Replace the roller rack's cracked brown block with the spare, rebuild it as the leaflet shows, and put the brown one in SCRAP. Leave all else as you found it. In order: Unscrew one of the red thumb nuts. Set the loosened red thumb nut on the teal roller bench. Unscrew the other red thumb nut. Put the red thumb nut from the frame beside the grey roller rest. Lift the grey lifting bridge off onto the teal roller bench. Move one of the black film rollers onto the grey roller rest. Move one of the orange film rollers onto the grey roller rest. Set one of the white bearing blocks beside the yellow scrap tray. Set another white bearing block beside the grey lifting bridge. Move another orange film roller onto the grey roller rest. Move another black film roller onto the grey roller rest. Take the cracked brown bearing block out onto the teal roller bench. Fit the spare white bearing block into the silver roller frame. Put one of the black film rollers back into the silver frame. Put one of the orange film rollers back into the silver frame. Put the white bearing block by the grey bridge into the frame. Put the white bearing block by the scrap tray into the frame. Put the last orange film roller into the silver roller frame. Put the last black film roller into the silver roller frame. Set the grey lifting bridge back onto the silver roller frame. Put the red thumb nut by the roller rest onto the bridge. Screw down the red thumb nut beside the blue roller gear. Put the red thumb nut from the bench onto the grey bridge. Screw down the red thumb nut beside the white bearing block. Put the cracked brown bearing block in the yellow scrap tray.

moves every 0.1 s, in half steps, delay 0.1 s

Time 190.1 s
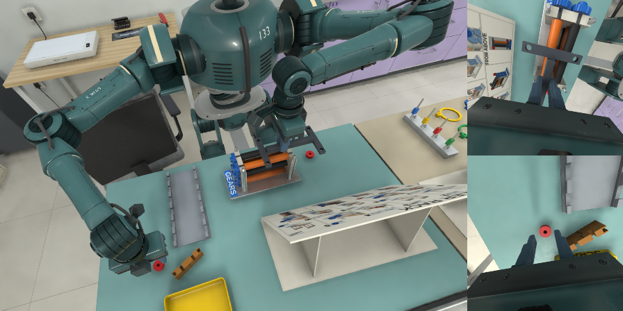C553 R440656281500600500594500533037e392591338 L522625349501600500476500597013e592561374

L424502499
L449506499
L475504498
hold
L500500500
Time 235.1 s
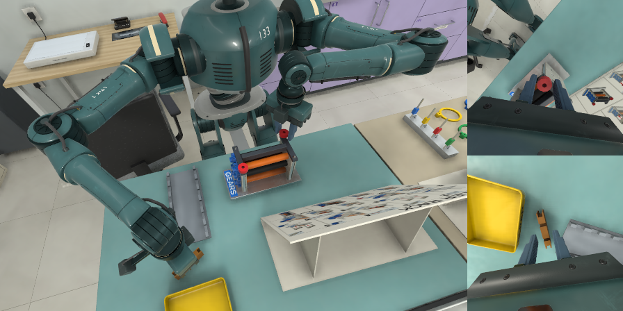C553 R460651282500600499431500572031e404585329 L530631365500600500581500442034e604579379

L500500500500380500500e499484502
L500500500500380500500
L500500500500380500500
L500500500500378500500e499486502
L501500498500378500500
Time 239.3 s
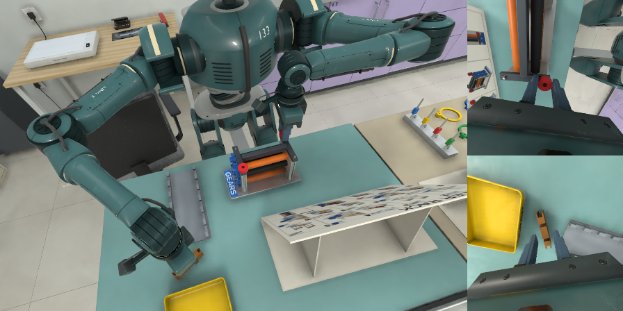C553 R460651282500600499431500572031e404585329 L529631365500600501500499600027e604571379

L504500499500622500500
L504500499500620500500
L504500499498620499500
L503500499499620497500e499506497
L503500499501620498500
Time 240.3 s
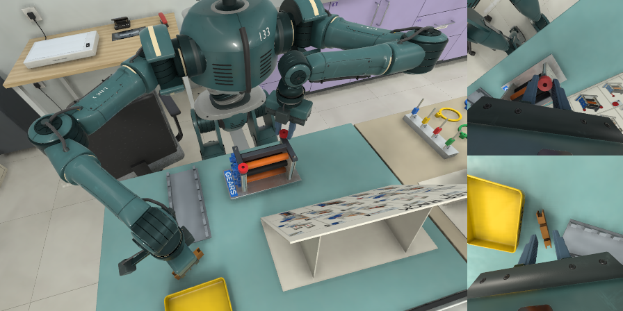C553 R460651282500600499431500572031e404586329 L530631365500600501579501439027e604579379

L500500500500526500500
hold
L500500500
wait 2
L500500500500450500500
L500500500500400500500
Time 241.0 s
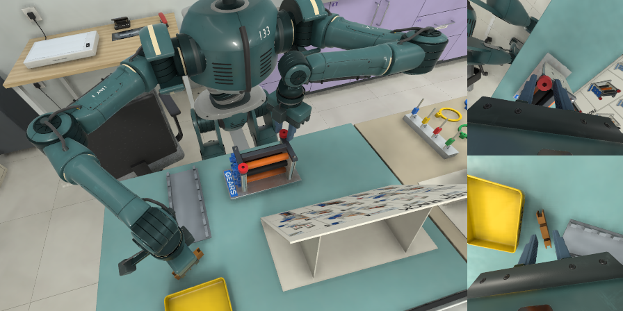C553 R460651282500600499431500572031e404585329 L530631365500600501565500424034e604579378

L500500500500382500500
L500500500500380500500
L500500500500378500500
L500500500498380499500e499484502
L500500500498380499500
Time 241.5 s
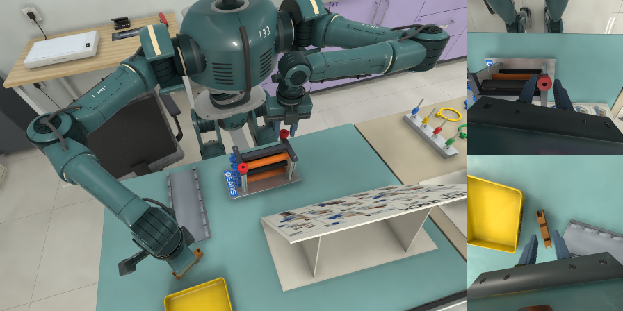C553 R460651282500600499431500572031e404585329 L530631365500600501599500516034e604577379

L500500500500380500500
L500498500499380502500e499484504
L500498500500378500500
L499500502500378500500
L498500499500380500500e499486502
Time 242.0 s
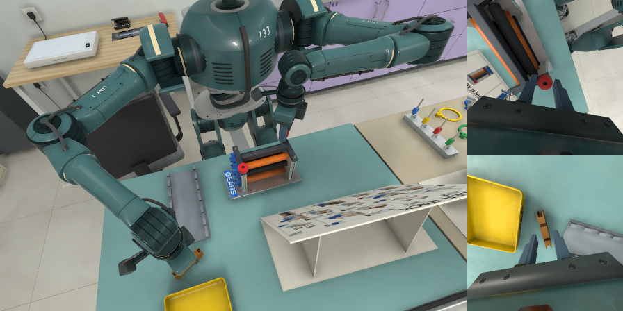C553 R460651282500600499431500572031e404585329 L530631365500600500529499596034e604573379

L500500500500380500500
L500500500500380500500e499480504
L500500500500380500500
L500500500500378500500
L500500500498378499500
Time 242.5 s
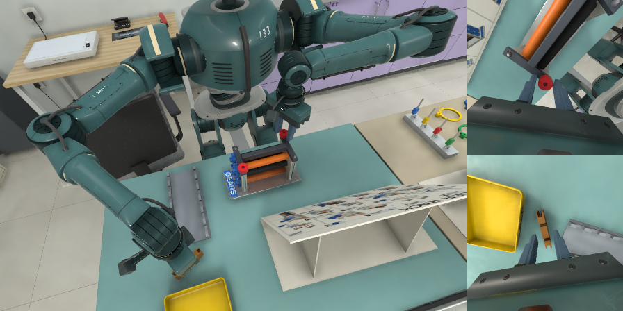C553 R460651282500600499431500572031e404585329 L530631365500600501427499569034e603568380

L500500500498380499500e496476505
L500500500500380500500
L500500500500380500500
L500500500500378500500
L500500500500380500500
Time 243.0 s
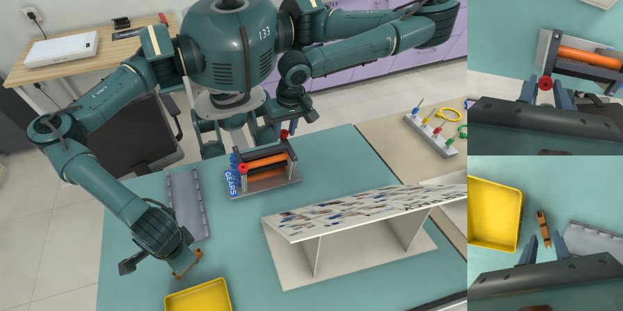C553 R460651282500600499431500572031e404585329 L530631365500600500406500465034e602563381

L500500500500380500500e494474506
L500500500500388500489
L500498500500428500500
hold
L500500500500496500500
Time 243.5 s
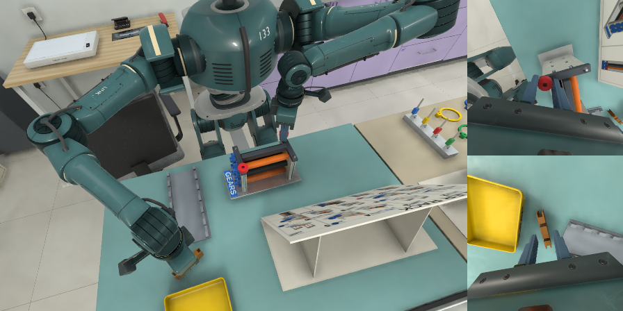C553 R460651282500600500431500572031e404585329 L530631365500600501476501403027e601558382

hold
hold
L500500500500550500500
L500500500500600500500
L500500500500620500500
L500500500500620500500e506518496
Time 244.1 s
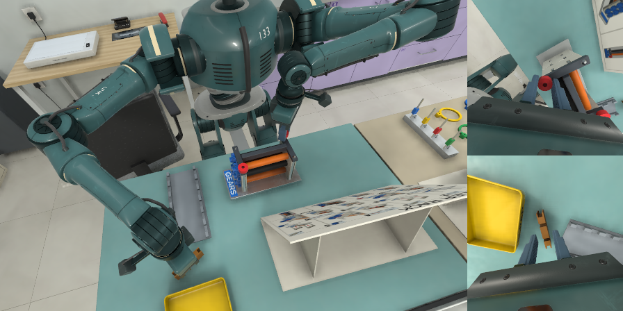C553 R460651282500600499431500572031e404585329 L530631365500600501446501416027e602561382

L500500500500620500500
L500500500500620500500
L502500501500620500500
L502500501500620500500e504514499
L502500501500620500500
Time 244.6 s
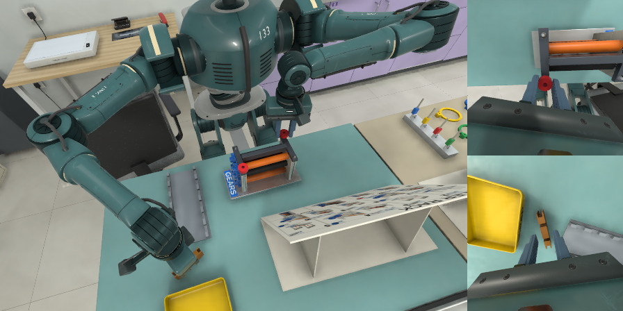C553 R460651282500600500431500572031e404585329 L530631365500600500401500512027e603566380

L502500501500622500500
L502500501500622500500
L502500501500620500500
L504500501501620498500e503510499
L504500501501622498500
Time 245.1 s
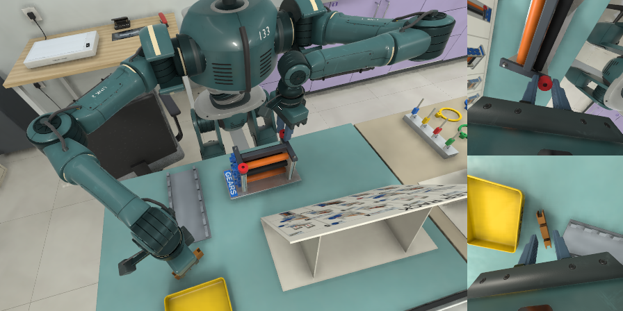C553 R460651282500600499431500572031e404585329 L529631365500600500467500594027e604571380

L504500499501620498500
L504500499500620500500
L503500499500620500500e501512498
L503500499501620498500
L503500499501620498500
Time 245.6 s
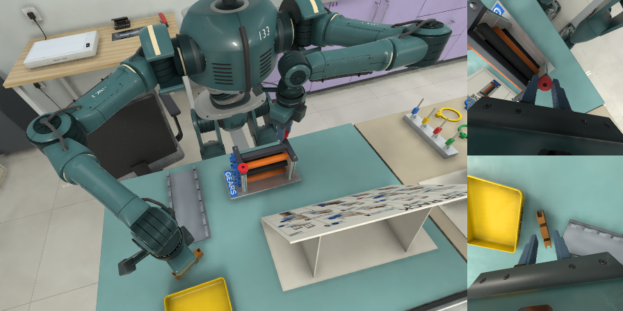C553 R460651282500600499431500572031e404585329 L530631365499600500570500571027e604575379

L503500499500622500500
L503500499500622500500e500508500
L503500499500620500500
L503500499500620500500
L501500498500612500510
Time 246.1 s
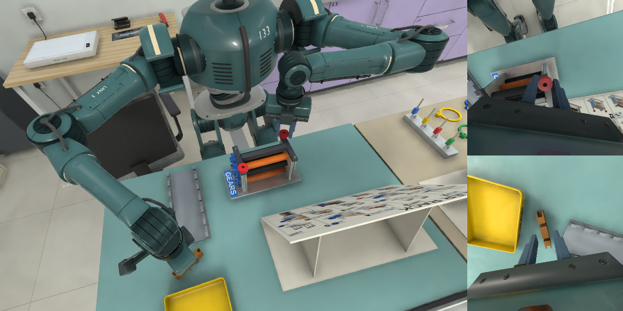C553 R460651282500600499431500572031e404585329 L530631365500600501595500468027e604578379

L501500498500572500507
hold
L500500500500504500500
hold
hold
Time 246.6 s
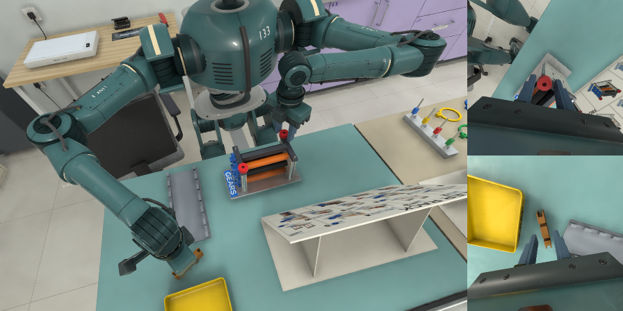C553 R460651282500600499431500572031e404585329 L530631365500600501565501424037e604580378

hold
hold
L500500500500450500500e499486502
L500500500500400500500
L500500500500382500500
L500500500500380500500
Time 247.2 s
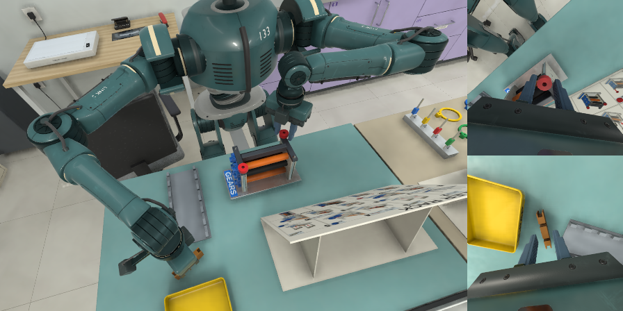C553 R460651282500600500431500572031e404585329 L530631365500600501587500451034e604578379

L500500500500380500500
L500500500498380499500e499484502
L500500500498378499500
L500500500500378500500
L500500500500380500500e501484503
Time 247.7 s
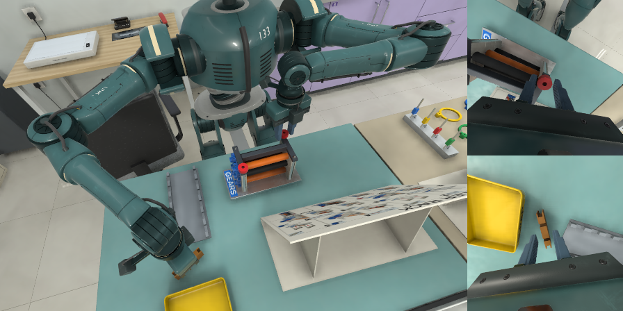C553 R460651282500600499431500572031e404585329 L530631365500600500582500557034e604575379

L500500500500380500500
L499500502500380500500
L500500500499380502500
L500500500499380502500e500480506
L500500500500378500500
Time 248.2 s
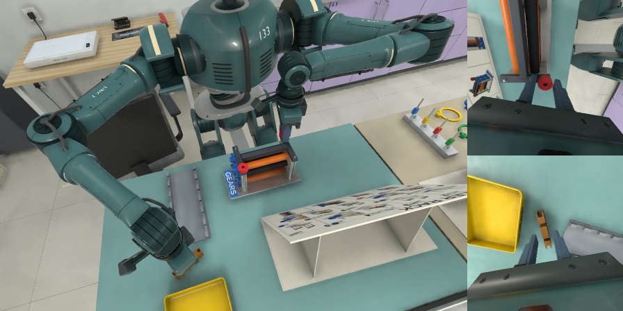C553 R460651282500600499431500572031e404585329 L530631365500600501486499599034e604572379

L500498500500380500500
L500500500500380500500
L500500500500380500500
L500500500500380500500e495478502
L500500500500378500500
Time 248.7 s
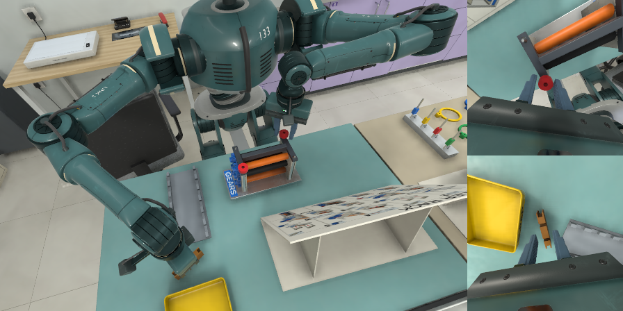C553 R460651282500600499431500572031e404585329 L530631365500600500405499531034e603568380

L500498500500378500500
L500500500500380500500
L498500499500380500500e492476504
L500500500500380500500
L500498500500388500489
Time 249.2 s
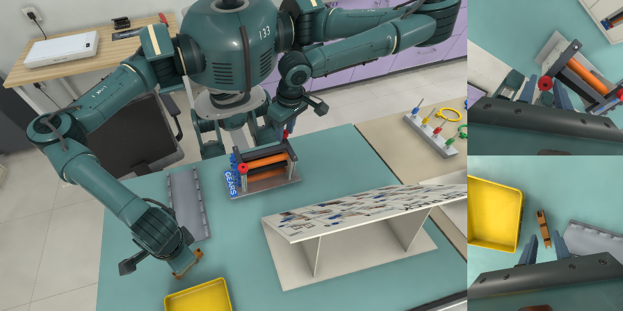C553 R460651282500600500431500572031e404585329 L530631365500600500431500428034e602562381

L500500500500430500500
L500500500500474500500
hold
hold
hold
